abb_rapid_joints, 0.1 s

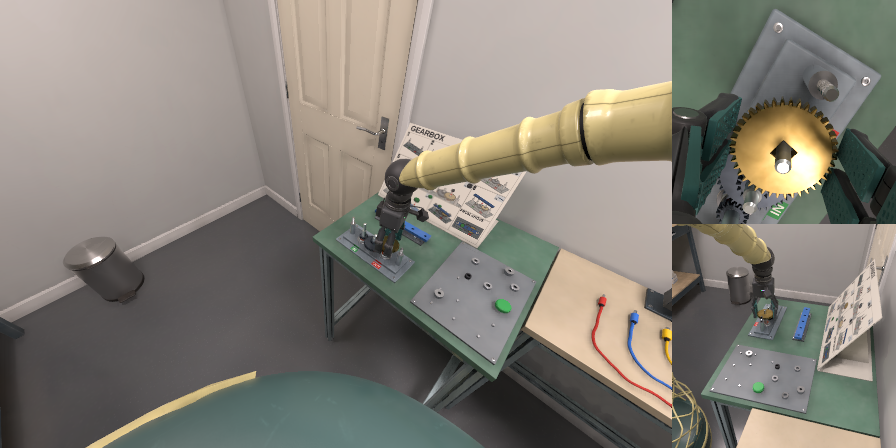R joints 121 -6 54 96 -56 -52 -16, 620 253 74, 0 1 -100, -99 -12 -1, 68. Torso joints 655. Camera 115 52 640, 57 45 -69, 63 -78 0
MoveAbsJ [120.8,-6.4,53.8,96.1,-56.0,-52.1,-16.4], vmax, fine, tool0;
g_MoveTo 67.9;
Set_torso [654.6];

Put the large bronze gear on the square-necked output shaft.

MoveAbsJ [120.4,-6.6,53.4,96.0,-56.3,-51.5,-16.2], vmax, fine, tool0;
g_MoveTo 58.1;
Set_torso [656.2];
